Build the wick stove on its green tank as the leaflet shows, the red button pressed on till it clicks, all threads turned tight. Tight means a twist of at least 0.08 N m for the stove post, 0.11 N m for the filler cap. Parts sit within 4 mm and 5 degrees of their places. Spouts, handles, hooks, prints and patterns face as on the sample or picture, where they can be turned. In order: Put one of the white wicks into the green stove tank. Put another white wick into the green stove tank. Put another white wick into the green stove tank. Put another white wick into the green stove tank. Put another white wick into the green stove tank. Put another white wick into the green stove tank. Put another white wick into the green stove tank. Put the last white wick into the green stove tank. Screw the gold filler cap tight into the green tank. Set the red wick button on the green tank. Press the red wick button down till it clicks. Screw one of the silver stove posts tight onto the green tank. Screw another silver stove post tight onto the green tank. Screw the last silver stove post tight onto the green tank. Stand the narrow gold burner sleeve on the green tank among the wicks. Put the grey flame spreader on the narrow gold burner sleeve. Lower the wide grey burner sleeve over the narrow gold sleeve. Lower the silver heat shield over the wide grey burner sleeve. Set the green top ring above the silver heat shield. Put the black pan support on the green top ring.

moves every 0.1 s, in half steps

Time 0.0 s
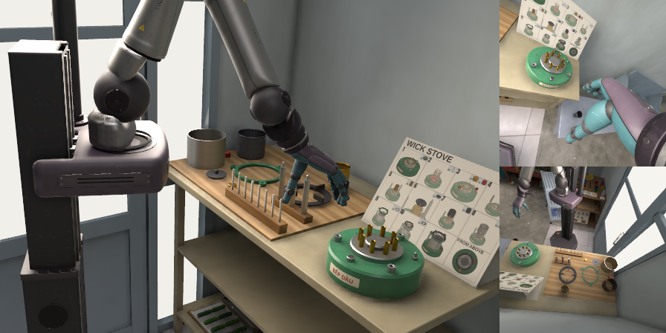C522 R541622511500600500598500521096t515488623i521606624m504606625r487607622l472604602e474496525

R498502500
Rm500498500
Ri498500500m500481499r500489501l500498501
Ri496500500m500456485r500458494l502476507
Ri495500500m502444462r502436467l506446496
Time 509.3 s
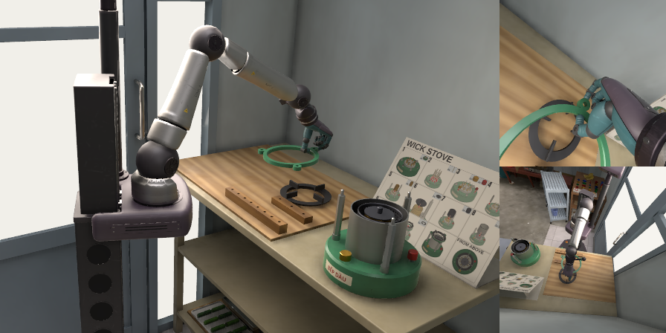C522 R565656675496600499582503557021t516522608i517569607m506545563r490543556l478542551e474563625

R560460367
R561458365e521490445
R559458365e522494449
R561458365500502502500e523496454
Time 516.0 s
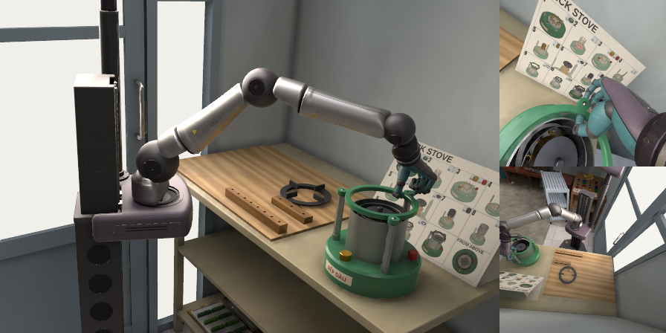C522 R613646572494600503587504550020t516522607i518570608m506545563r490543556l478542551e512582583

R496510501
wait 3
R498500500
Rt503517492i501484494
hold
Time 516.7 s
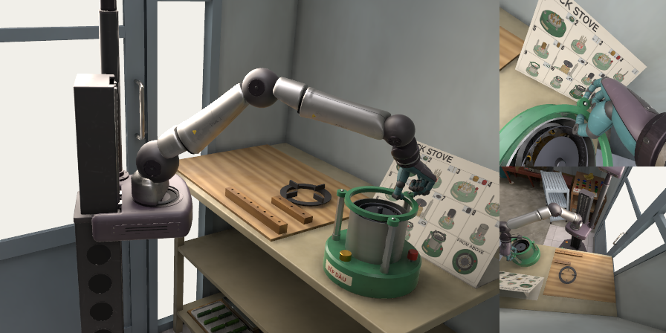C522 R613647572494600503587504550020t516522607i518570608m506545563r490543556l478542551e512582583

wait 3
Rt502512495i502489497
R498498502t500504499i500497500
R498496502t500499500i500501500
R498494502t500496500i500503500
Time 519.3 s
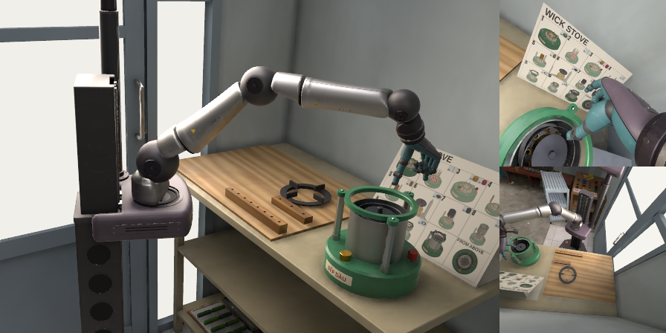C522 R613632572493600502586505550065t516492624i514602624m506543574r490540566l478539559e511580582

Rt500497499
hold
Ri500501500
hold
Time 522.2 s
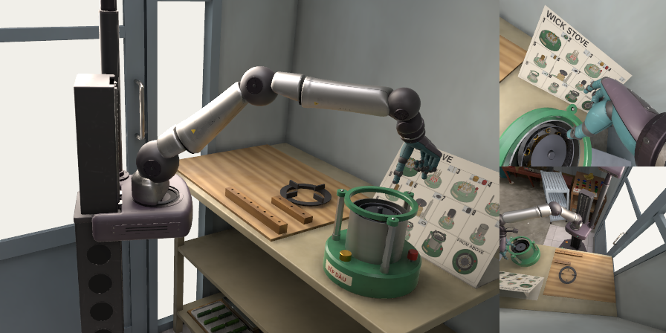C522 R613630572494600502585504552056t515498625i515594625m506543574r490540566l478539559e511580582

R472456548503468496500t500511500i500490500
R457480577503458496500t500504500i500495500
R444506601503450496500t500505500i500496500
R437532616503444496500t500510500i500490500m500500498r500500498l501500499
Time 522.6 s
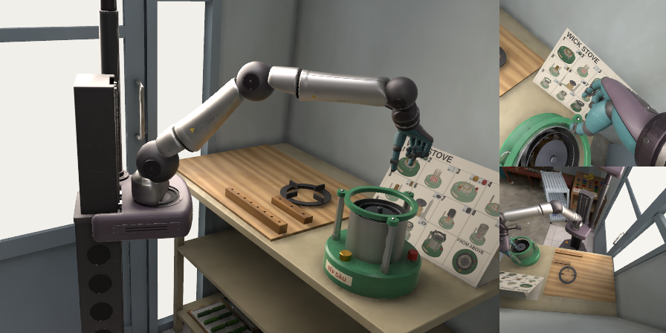C522 R609625580495600502575502566042t515507625i515585625m506543574r490540566l478539559e507577583

R434548622503440496500t500503500i500497500m500501500r500501500l501500500e473470535
R434560622503440496500t500499500i500502500r500500501l500500501e479478535
R434564622505440495500m500500501
R434566622505440495500
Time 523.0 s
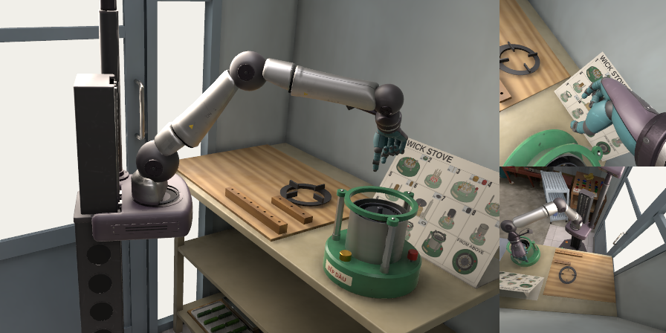C522 R598634601497600502547500588038t515511625i515583626m506544574r490540566l479539560e503572588

R434564620505438497500
R434566620505438497500
R434566620505440497500
R434566618507440497500
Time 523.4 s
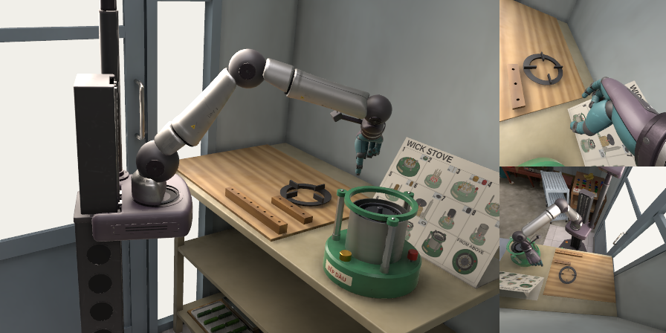C522 R588644620498600504515497599039t515510625i515584625m506544574r490540566l478539560e503572592

R434566618506440499500
R436568618506440499500e525526539
R437570616506440499500e528532544
R439578613506440499500
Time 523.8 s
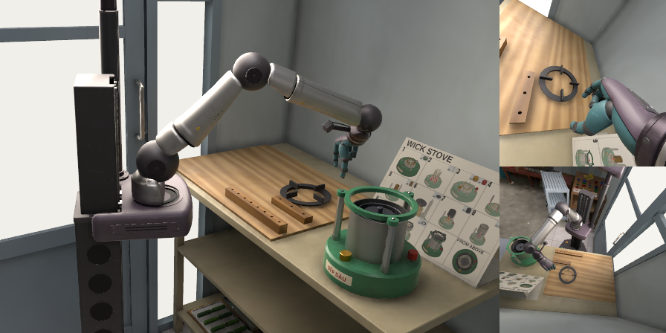C522 R578654639498600506482494598039t515510625i515584625m506544574r490540566l478539560e506575597

R443588603506440499500
R453600585506442501500
R465604565506446501500
R476592538504458501500
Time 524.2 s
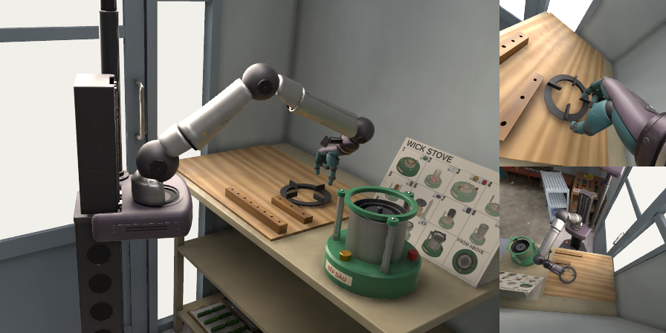C522 R570669654495600508452491587039t515510625i515584625m506544574r490540566l478539560e513584604

R488570520504472501500
R493542507
hold
hold
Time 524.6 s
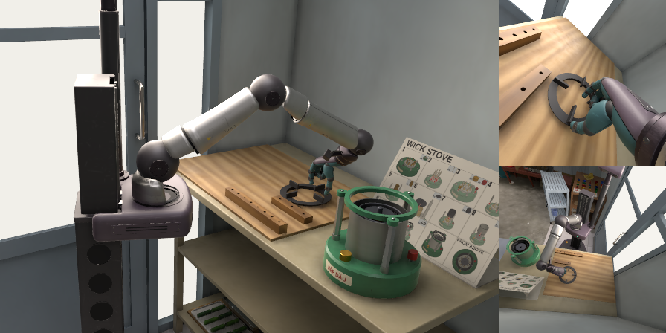C522 R569678657494599509442489581039t515510625i515584625m506544574r490540566l478539560e517590606

hold
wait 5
R501500496
hold
hold
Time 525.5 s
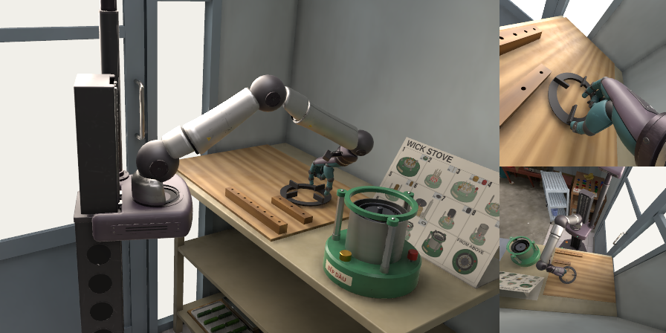C522 R569678657494599509442489581039t515510625i515584625m506544574r490540566l478539560e517591606

hold
hold
R498512498
R498526498
R500540498
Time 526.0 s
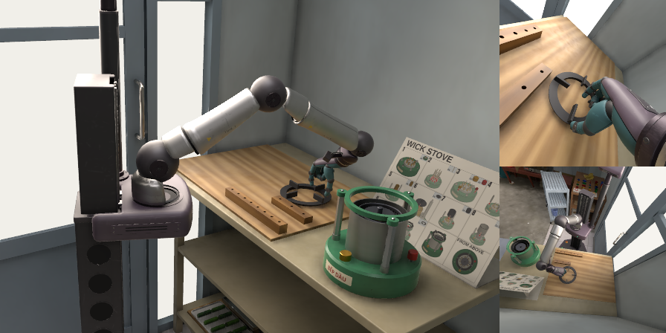C522 R569679657494599509442489581039t515510625i515584625m506544574r490540566l478539560e518591606

R500548498
R500542498
R500534498
hold
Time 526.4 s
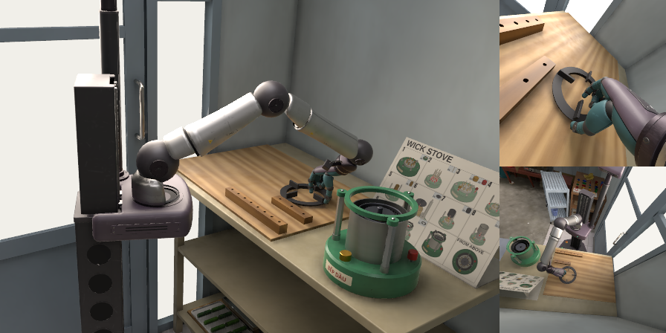C522 R569686657494599509442489581039t515510625i515584625m506544574r490540566l478539560e520595606

hold
R498504498
hold
hold
Rt500505500i500495500
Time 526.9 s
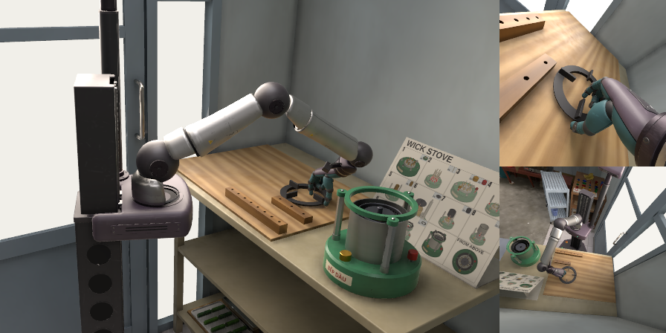C522 R569687657494599509442489581039t515510625i515584625m506544574r490540566l478539560e520595606

hold
Rt500505500i500495500
Rt500504500i500495500
Ri500495500
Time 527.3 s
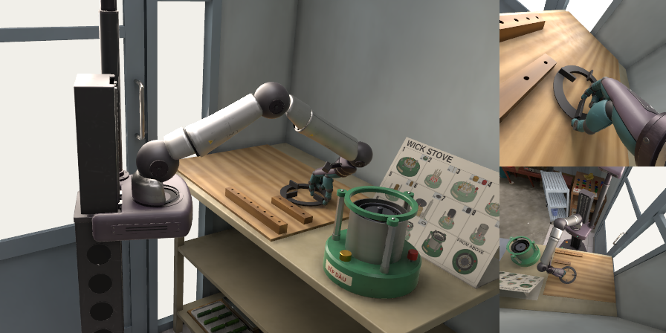C522 R569687657494599509442489581030t515516625i515577626m506544574r490540566l478539560e520595606

Rt500504500i500495500
Rt500504500i500499500
Rt500501500
Rt500506499i501492499m500500499r500500499l501500499
Rt501514497i502484497m500500497r500500497l501500497
Rt501519496i502479495
Rm500500497r500500497
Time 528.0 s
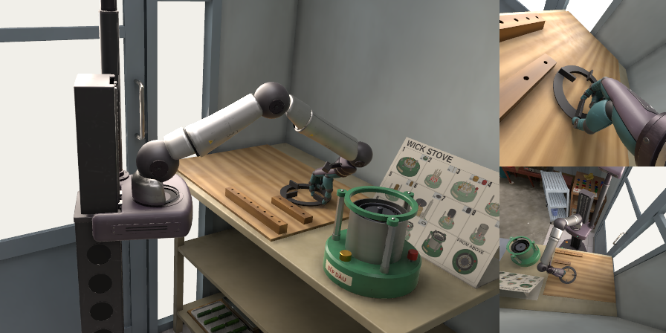C522 R569687657494599509442489581025t515519624i516575625m506544572r490540564l479539558e520595606

Rt501519496i502479495m500500497r500500497l501500497
Rm500500497
Rt501520496m500500497r500500497
Rm500500497r500500497l500500498
hold
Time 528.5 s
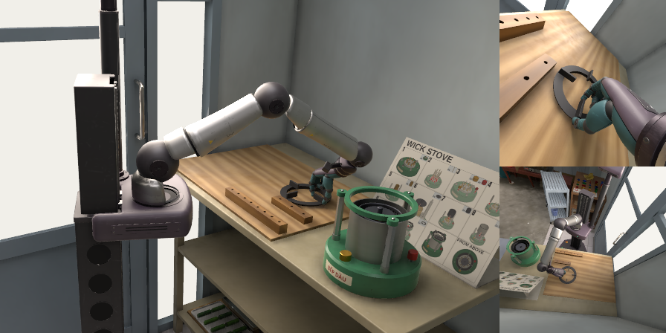C522 R569687657494599508442489581025t515519624i515574625m506544567r490540560l479539554e520595606

Rm500500497r500501497l500500498
hold
R498498498
R498496498t502520496m500501498r500501499l500501499
R498486498e495492507
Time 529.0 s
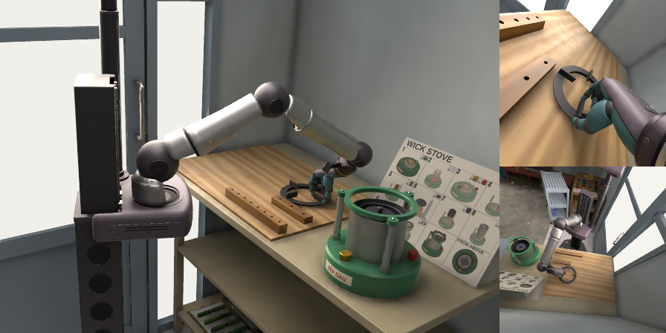C522 R569687657494599508442490581025t515518624i515574625m506544564r490541557l479540552e520595606

R498476498
R498462500r499501499l500501499
R498456500500500500500
R498456498
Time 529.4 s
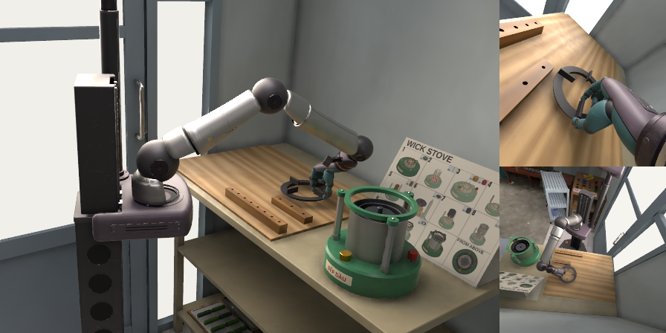C522 R569682657494600508442490581026t515518624i515574625m506545563r490542556l478541551e518593607

R498466498
R498480498
hold
hold
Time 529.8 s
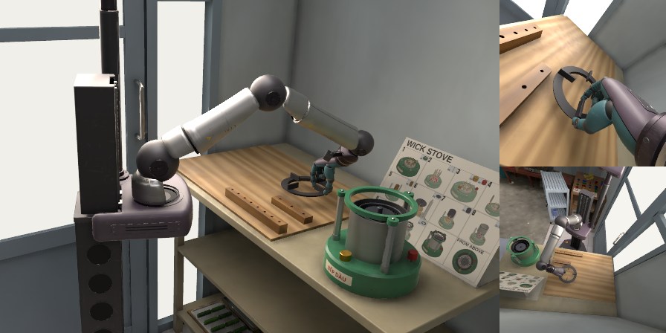C522 R569679657494600508442490581026t515518624i515574625m506545563r490542556l478541551e517591607

hold
R498484498502502500500
R499470496502506500500
R498448491502514500500
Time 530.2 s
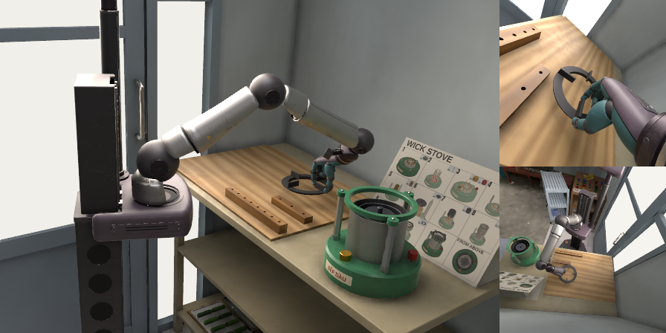C522 R569676656494600508443490582026t515518624i515574625m506545563r490542556l478541551e517590606

R499432485502522500500
R499412471502530500500
R501400453504536503500
R504396427504542503500
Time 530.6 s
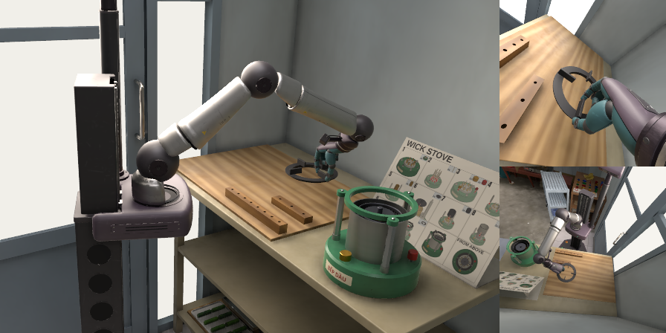C522 R570663652496599509457490590026t515518624i515574625m506545563r490542556l478541551e511581602

R508398408504546503500
R510410388502548500500e433436454
R510420376502550500500
R509430367502550500500
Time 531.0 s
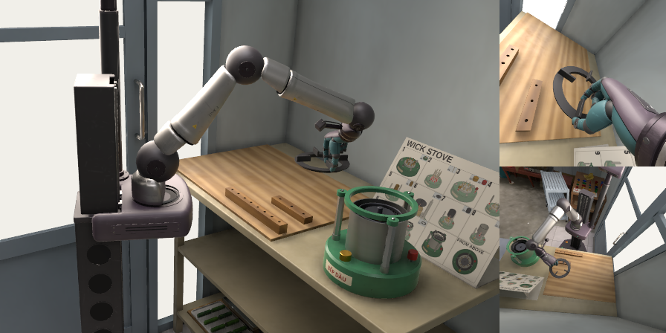C522 R571648635498599511482489598026t515518624i515574625m506545563r490542556l478541551e501570595

R510434363502550500500
R511438361502550500500
R508440363502550500500
R508440363502550500500
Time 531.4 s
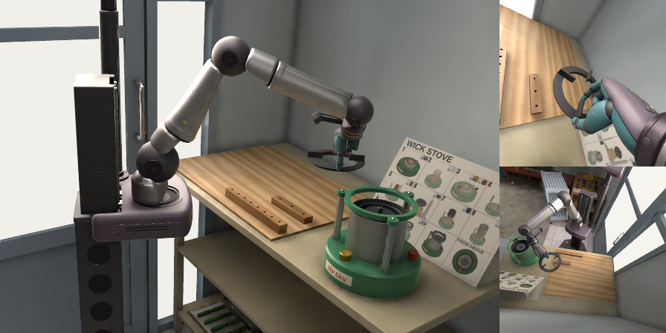C522 R573640616501599512506488599026t515518624i515574625m506545563r490542556l478541551e492564588

R508440363502548500500
R510440363502548500500
R510440363502548500500
R510440363502550500500
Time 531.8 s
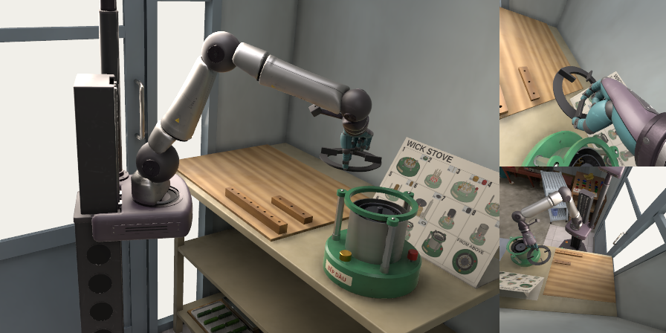C522 R575630595503599512532488594026t515518624i515574625m506545563r490542556l478541551e486561583

R508440363502550498500
R508440363502550498500e483494484
R508444363502550498500
R510458365500548498500
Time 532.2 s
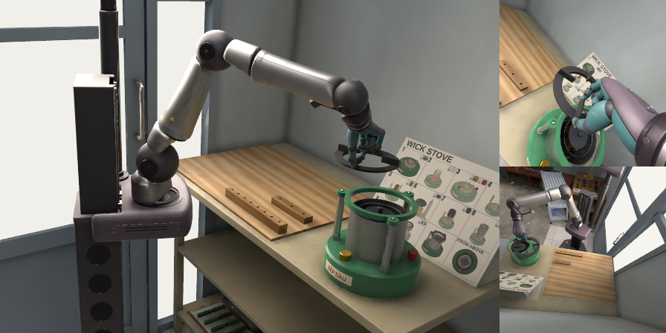C522 R577620570507599511559487579026t515518624i515574625m506545563r490542556l478541551e483560580

R509478371500546498500
R507510389500542498500
R505538411500538498500
R503558442500532498500
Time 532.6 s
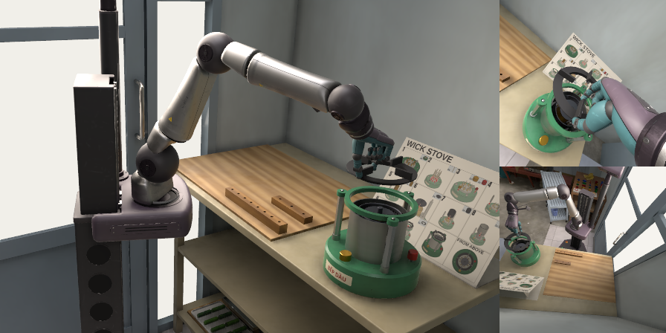C522 R579620554510599509574487566026t515518624i515574625m506545563r490542556l478541551e483561577

R501564465500526498500
R499556484500520500500
R497544493
R496526499
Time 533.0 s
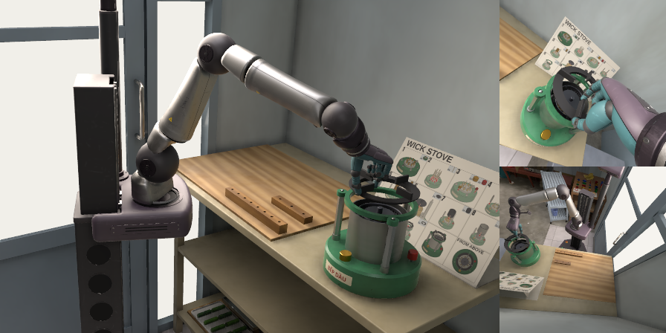C522 R579630549510599508582487555026t515518624i515574625m506545563r490542556l478541551e484561576

R498512502500502498500
R498504502
hold
hold
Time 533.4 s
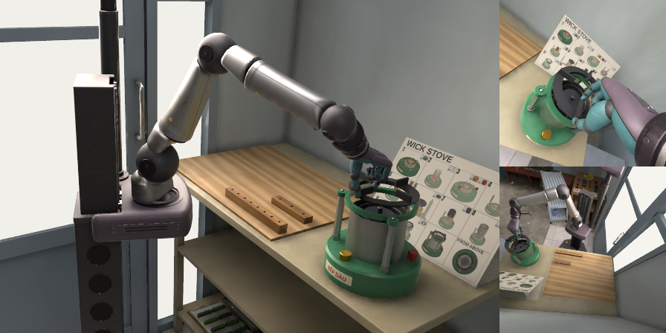C522 R579632550511599508582487555026t515518624i515574625m506545563r490542556l478541551e484561576

hold
R498498502500500498500
hold
hold
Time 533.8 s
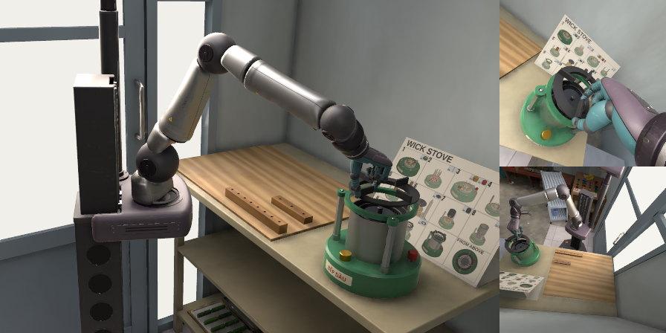C522 R579631550511599508582487555026t515518624i515574625m506545563r490542556l478541551e484561576

hold
hold
hold
R498498502
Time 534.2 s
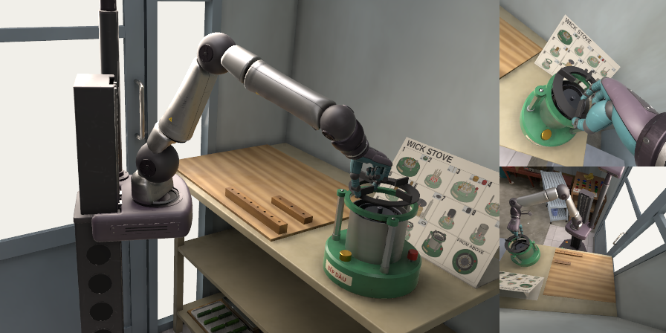C522 R579631550511599508582486555026t515518624i515574625m506545563r490542556l478541551e484561576

hold
hold
R496508501
R496516501
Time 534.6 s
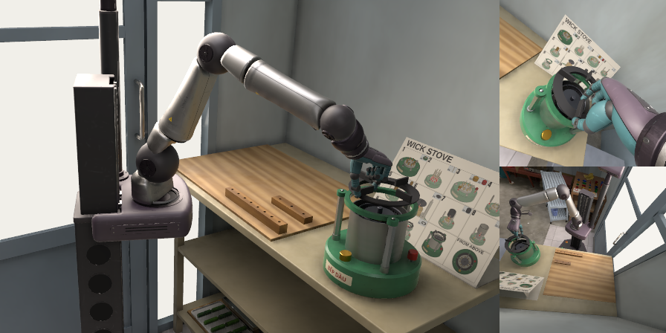C522 R579632550511599508582486555026t515518624i515574625m506545563r490542556l478541551e484561576

R496520501
R496518501
R496512501
hold
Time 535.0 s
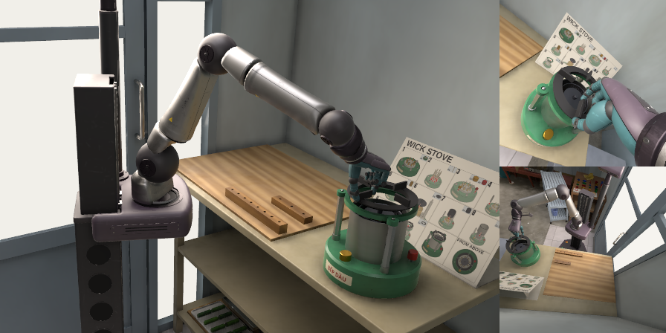C522 R579635550511599508582486555026t515518624i515574625m506545563r490542556l478541551e484561576

hold
hold
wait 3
R498500500
R498502498
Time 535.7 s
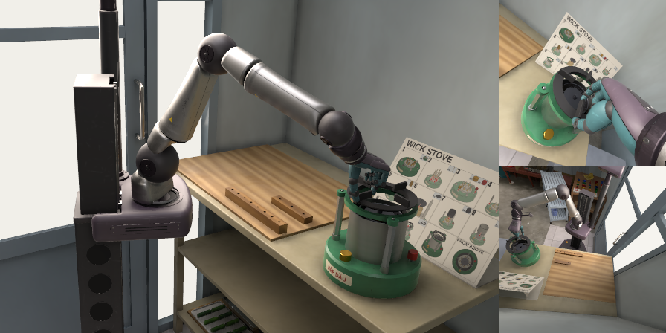C522 R579635550511599508582486555026t515518624i515574625m506545563r490542556l478541551e484561576

hold
hold
hold
hold
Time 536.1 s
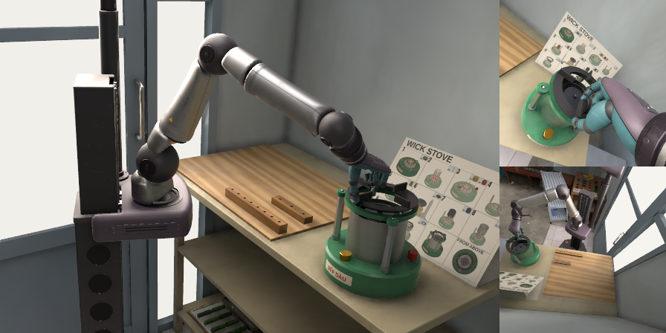C522 R579635550511599508582486555026t515518624i515574625m506545563r490542556l478541551e484561576

R498502500
R498506500
R498512500
R496514501
